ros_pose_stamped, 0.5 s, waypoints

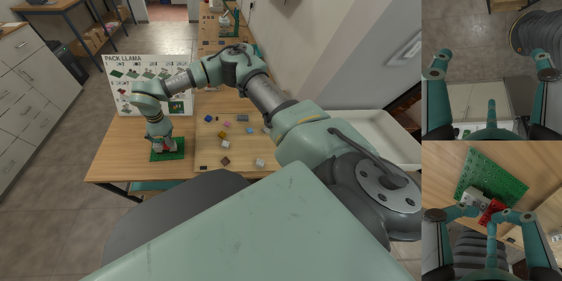R 477 -11 926, 0 0 -100, -36 -93 0, 18, tips 0 -32 134, 7 4 133, -9 6 133. L 291 449 1166, 0 0 -100, 0 -100 0, 142, tips 0 82 147, 71 -41 147, -71 -41 147. Base. Head -27 56. Camera 89 -29 1437, 50 -25 -83, -45 -89 0
right_pose: {position: {x: 0.4767, y: -0.0112, z: 0.9258}, orientation: {x: -0.983, y: 0.183, z: 0.001, w: 0.001}}
right_gripper: {position: 0.0183}
right_thumb: {thumb_x: 0.0000, thumb_y: -0.0324, thumb_z: 0.1336}
right_index: {index_x: 0.0072, index_y: 0.0040, index_z: 0.1333}
right_middle: {middle_x: -0.0092, middle_y: 0.0057, middle_z: 0.1329}
left_pose: {position: {x: 0.2909, y: 0.4493, z: 1.1663}, orientation: {x: 1.000, y: 0.000, z: -0.001, w: 0.001}}
left_gripper: {position: 0.1421}
left_thumb: {thumb_x: 0.0000, thumb_y: 0.0820, thumb_z: 0.1466}
left_index: {index_x: 0.0711, index_y: -0.0410, index_z: 0.1465}
left_middle: {middle_x: -0.0711, middle_y: -0.0410, middle_z: 0.1465}
base: {forward: 0.0000, left: 0.0000, turn_left: 0.000}
head: {pan: -0.468, tilt: 0.978}

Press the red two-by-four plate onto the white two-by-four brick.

right_pose: {position: {x: 0.4760, y: -0.0113, z: 0.9067}, orientation: {x: -0.983, y: 0.183, z: -0.001, w: 0.003}}
right_gripper: {position: 0.0052}
right_thumb: {thumb_x: 0.0000, thumb_y: -0.0269, thumb_z: 0.1311}
right_index: {index_x: -0.0015, index_y: -0.0009, index_z: 0.1272}
right_middle: {middle_x: -0.0009, middle_y: 0.0006, middle_z: 0.1272}
left_pose: {position: {x: 0.2910, y: 0.4495, z: 1.1661}, orientation: {x: 1.000, y: 0.000, z: 0.000, w: 0.001}}
base: {forward: -0.0002, left: -0.0003, turn_left: 0.000}
